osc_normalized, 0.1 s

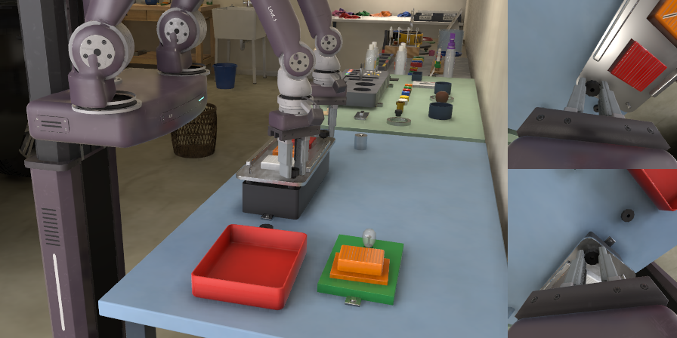R 399 -62 106, -1 0 -100, -66 -75 0, 26. L 413 241 105, 0 -1 -100, -95 -33 1, 27. Base. Camera 621 -1135 491, -26 91 -33, 96 27 0

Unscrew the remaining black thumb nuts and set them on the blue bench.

[0.000, 0.001, 0.002, -0.001, 0.004, 0.177, 0.99, -0.002, 0.000, 0.002, 0.004, 0.001, 0.177, 1.00, 0.000, 0.000, 0.000]
